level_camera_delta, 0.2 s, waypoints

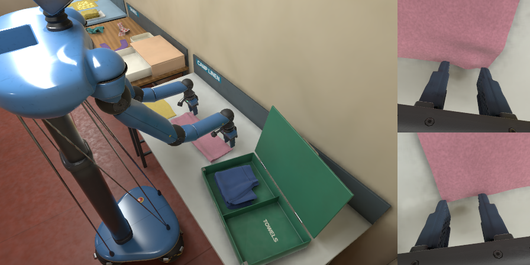R 136 1072 994, 12 99 8, -57 0 82, 40. L -78 1072 1287, 12 99 8, -57 0 82, 40. Base. Camera 1111, -3 70 71, 100 4 0

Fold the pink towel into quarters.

R500513499500500500500 L500512500500500500500 B500500500
